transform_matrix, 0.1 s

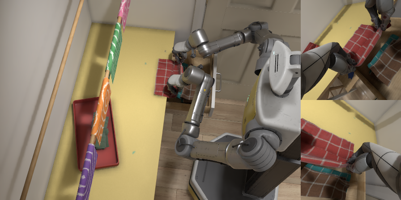R 481 -368 793, -16 2 -99, 98 -12 -16, 0, tips 17 44 135, 25 58 137, 7 57 136, -11 51 131. L 455 -183 796, -16 3 -99, -96 22 16, 0, tips 17 -40 135, 29 -52 135, 6 -57 137, -12 -52 131. Base. Camera 349 768 2441, 12 -46 -88, -97 -26 0
right matrix: 0.122 0.980 -0.160 0.481 0.993 -0.120 0.021 -0.368 0.002 -0.162 -0.987 0.793; gripper: 0.000; thumb: 0.017 0.044 0.135; index: 0.025 0.058 0.137; middle: 0.007 0.057 0.136; ring: -0.011 0.051 0.131
left matrix: -0.226 -0.961 -0.160 0.455 -0.974 0.223 0.034 -0.183 0.003 0.163 -0.987 0.796; gripper: 0.000; thumb: 0.017 -0.040 0.135; index: 0.029 -0.052 0.135; middle: 0.006 -0.057 0.137; ring: -0.012 -0.052 0.131
base: 0.000 0.000 0.000

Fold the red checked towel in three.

right matrix: 0.113 0.937 -0.331 0.488 0.994 -0.108 0.033 -0.368 -0.005 -0.333 -0.943 0.794; thumb: 0.021 0.073 0.121; index: 0.020 0.037 0.128; middle: 0.006 0.047 0.131; ring: -0.011 0.052 0.131
left matrix: -0.217 -0.921 -0.323 0.462 -0.976 0.205 0.071 -0.181 0.001 0.331 -0.944 0.797; thumb: 0.021 -0.073 0.120; index: 0.021 -0.038 0.129; middle: 0.005 -0.044 0.130; ring: -0.011 -0.051 0.131
